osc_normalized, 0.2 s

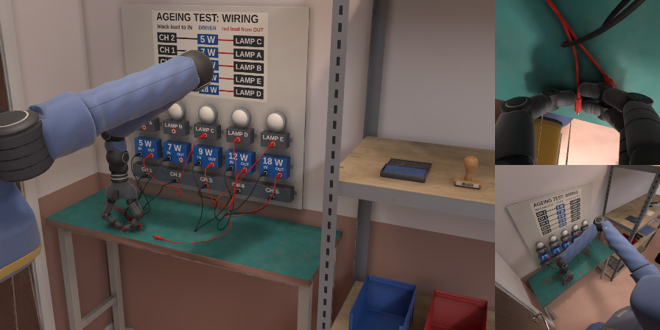R 651 -30 2, -6 -6 -100, 30 -95 4, 5, tips 0 -14 158, 15 11 159, -15 17 160. Base. Camera -706 -1167 817, 86 41 -32, 43 -90 0

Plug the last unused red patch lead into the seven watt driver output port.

[-0.001, -0.003, 0.000, 0.000, 0.000, 0.000, 0.92, 0.000, -0.027, 0.001, 0.000, -0.012, 0.000, 0.000, 0.000, 0.000, 0.000, 0.000, 0.000]
